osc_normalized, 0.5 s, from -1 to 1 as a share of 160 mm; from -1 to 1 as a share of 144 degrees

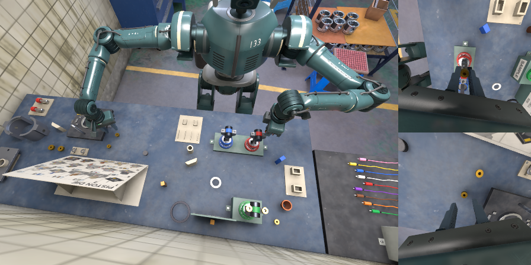R 365 -572 902, -1 -1 -100, 46 -89 0, 36. L 354 165 1022, -1 0 -100, 98 -17 -1, 20. Base. Camera 692 -55 1697, -41 -8 -91, -12 99 -4

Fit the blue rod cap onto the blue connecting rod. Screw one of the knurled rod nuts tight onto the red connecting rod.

[0.000, 0.000, 0.000, 0.000, 0.000, 0.000, 0.35, -0.006, 0.000, -0.081, 0.000, 0.000, 0.000, 0.74, 0.000, 0.000, 0.000]
